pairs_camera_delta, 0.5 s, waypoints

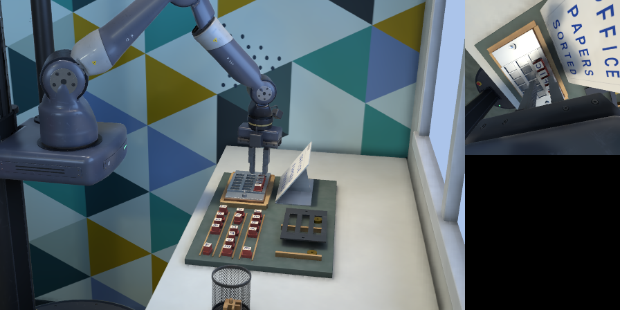R 71 37 1860, -2 93 36, 95 13 -29, 25. Base. Camera 785, 2 -93 -36

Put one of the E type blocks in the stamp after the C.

position x=-50 y=+46 z=-122 rotation rx=-0.8 ry=+31.8 rz=+12.3 | base forward=+0 left=+0 turn_left=+0.0
